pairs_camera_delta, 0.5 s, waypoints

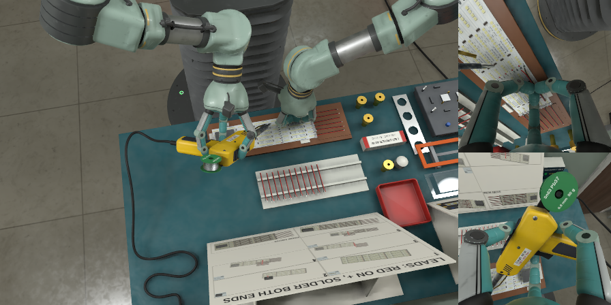R -12 -8 845, -5 92 40, -89 -22 40, 63, tips 0 -42 146, 33 18 146, -34 20 146. L 169 -91 1054, 2 38 92, -18 -91 38, 0, tips 0 8 132, 6 -4 132, -6 -4 132. Base. Camera 951, -2 -38 -92

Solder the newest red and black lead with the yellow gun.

R: position x=+0 y=+0 z=-1 rotation rx=+0.0 ry=-0.1 rz=+0.0 grip=-15 thumb thumb_x=+1 thumb_y=+29 thumb_z=-9 index index_x=-28 index_y=-29 index_z=-17 middle middle_x=+16 middle_y=-11 middle_z=-6 | L: position x=+0 y=+1 z=+2 grip=+3 thumb thumb_x=+0 thumb_y=+3 thumb_z=-1 index index_x=+3 index_y=-1 index_z=-1 middle middle_x=-3 middle_y=-1 middle_z=-1 | base forward=+0 left=+0 turn_left=+0.0
